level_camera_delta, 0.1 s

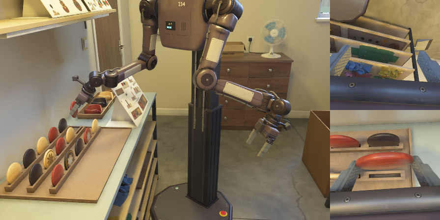R -484 541 1402, -62 78 6, 6 -3 100, 86. L 383 626 1106, -45 89 -5, 12 0 -99, 110. Base. Camera 696, -1 37 93, 100 2 0

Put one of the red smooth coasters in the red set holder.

R470492520507487491490 L500500500 B500500500
